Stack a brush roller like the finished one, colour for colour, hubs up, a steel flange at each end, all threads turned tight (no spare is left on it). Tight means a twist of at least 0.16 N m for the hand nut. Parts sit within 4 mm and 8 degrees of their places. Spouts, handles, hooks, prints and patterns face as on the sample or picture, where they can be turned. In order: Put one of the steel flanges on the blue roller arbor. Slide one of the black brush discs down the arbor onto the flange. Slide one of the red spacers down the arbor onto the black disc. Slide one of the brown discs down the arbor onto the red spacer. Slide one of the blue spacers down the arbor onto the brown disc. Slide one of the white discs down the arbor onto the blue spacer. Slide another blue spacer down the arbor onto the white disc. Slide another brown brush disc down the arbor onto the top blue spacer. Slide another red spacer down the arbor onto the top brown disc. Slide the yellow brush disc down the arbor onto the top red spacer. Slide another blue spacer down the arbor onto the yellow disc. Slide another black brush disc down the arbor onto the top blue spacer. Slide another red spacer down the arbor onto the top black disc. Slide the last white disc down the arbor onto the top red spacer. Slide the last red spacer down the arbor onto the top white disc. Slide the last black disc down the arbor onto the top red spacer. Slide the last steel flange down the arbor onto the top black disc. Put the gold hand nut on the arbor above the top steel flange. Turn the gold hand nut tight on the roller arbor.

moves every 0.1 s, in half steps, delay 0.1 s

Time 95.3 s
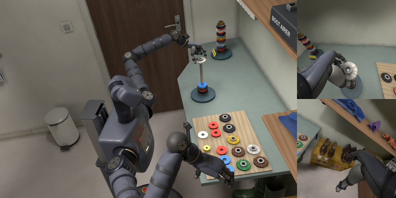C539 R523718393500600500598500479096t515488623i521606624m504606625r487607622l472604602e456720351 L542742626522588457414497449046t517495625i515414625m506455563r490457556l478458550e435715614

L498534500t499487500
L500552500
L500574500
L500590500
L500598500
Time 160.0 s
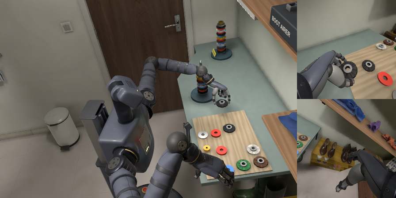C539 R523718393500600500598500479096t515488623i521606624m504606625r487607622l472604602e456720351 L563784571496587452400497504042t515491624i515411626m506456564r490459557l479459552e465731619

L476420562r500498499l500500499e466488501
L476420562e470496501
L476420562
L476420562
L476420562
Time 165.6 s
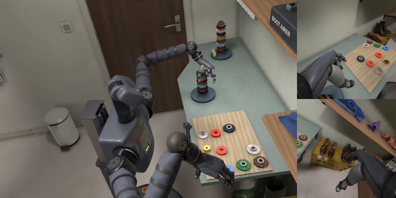C539 R523718393500600500598500479096t515488623i521606624m504606625r487607622l472604602e456719351 L545756583483588455405497530046t515494625i515411626m506456574r490460566l478461559e453728619

L506572414498514500500t500493500i500506500m500500498r500500498l500499498
L506572414498514500500t500499500i500500499m500500499r499500500l500499500
L506572414500514498500t500495500i500505500m500500499r500500499l500500499
L506572412500514498500t500505500i500497500m500500502r500500501l500500501
L506572414500514500500i500498500
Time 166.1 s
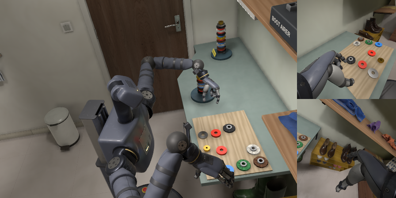C539 R523718393500600500598500479096t515488623i521606624m504606625r487607622l472604602e456719351 L546774562477587457409497541040t515491625i515414625m506457573r490460565l479461559e460731619

L506574414500514500500m500500501r500500501l500500501
L506574414500512500500
L506570414500512500500
L505560426500512498500
L503546444500508498500
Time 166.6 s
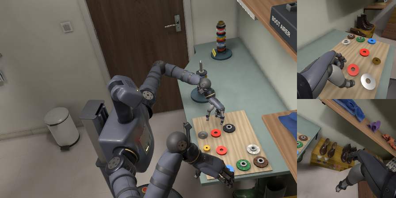C539 R523718393500600500598500479096t515488623i521606624m504606625r487607622l472604602e456719351 L548796537471587461416497554046t515495625i515412625m506456574r490460566l478461560e477740616

L501528468500504500500
L499512488500502500500
hold
hold
hold
hold
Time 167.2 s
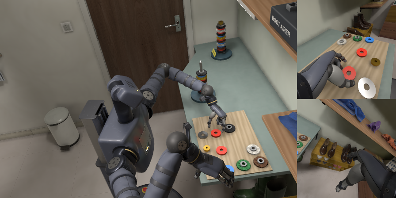C539 R523718393500600500598500479096t515488623i521606624m504606625r487607622l472604602e456719351 L548801531470588462418497556046t515495625i515412625m506456574r490460566l478461560e483745614

L500518500
L500536500
L500540500
L500532500t500498500i500504500
L500520500t500497500i500505500
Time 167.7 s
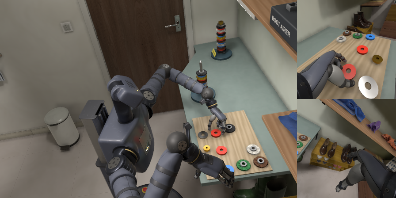C539 R523718393500600500598500479096t515488623i521606624m504606625r487607622l472604602e456719351 L548807531470587462417497556046t515495625i515412625m506456574r490460566l478461560e484746614

hold
L500502500t500497500i500505500
Lt500497500i500505500
Li500505500
Lt500497500i500505500
Lt500497500i500505500
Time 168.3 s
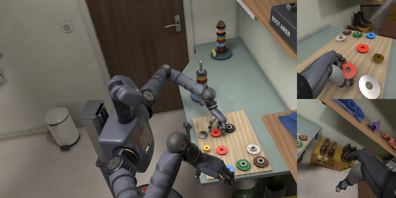C539 R523718393500600500598500479096t515488623i521606624m504606625r487607622l472604602e456719351 L548809531471588462417497556036t515490625i515420626m506456574r490460566l478461560e484747614

Lt500497500i500501500
Li500504500
Lt501493499i501509499m500500497r500500498l501500498
Lt501489499i501513498r500500497
Lm500500497l501500497
L498498500t501487499i501514498m500500497r500500497
L498482500m500500497r500500497l501500497
L500462502m500500497r500500497
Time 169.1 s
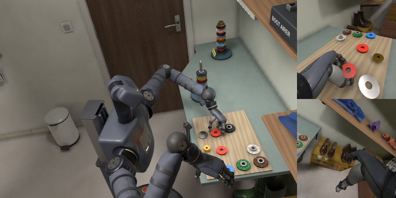C539 R523718393500600500598500479096t515488623i521606624m504606625r487607622l472604602e456719351 L548809531470587462417497556034t515489624i515422625m506456570r490460562l479461556e484747614

L501434512500496500500m500500497r500500497l500500498
L499416528500492500500m500500497r500499497l500500498
L495414554500486500500
L493424574500478500500m500500497r500499498l500499498
L492428584500474500500
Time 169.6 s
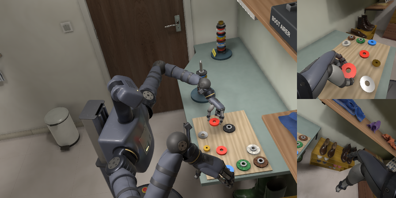C539 R523718393500600500598500479096t515488623i521606624m504606625r487607622l472604602e456719351 L548790539474588460413497549034t515489624i515422625m506456566r490459558l479461553e477740616

L492430586498474500500
L494430586498476502500t500486499m500499499r499499499l500499499e431466505
L494430586500476502500e438478502
L494430586500474500500
L492432586500474500500r500499499l500499499
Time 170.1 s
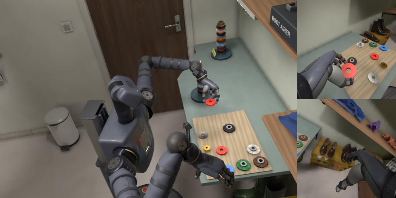C539 R523718393500600500598500479096t515488623i521606624m504606625r487607622l472604602e456720351 L546771562484587454404497527035t515489625i515422625m506455563r490458557l478459551e457729619

L492432586500476500500
L494430586502476500500
L494430586500474502500
L494432584500474502500
L492432584500474500500
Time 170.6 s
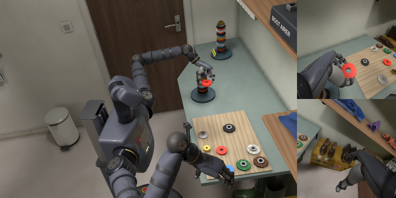C539 R523718393500600500598500479096t515488623i521606624m504606625r487607622l472604602e456720351 L545754583495587452400497506035t515489625i515422625m506455563r490458556l478458551e445724618

L492434588500474500500
L491440592500474500500
L493450596502474500500
L492466600502474500500
L492480600500474500500
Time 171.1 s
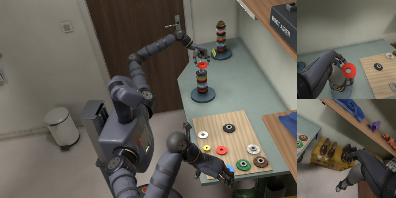C539 R523718393500600500598500479096t515488623i521606624m504606625r487607622l472604602e456720351 L543737610508587452402497479035t515489625i515422625m506455563r490458556l478458551e441721617

L494492584500480500500
L496500560500486500500
L497502530502492500500
hold
L500500498
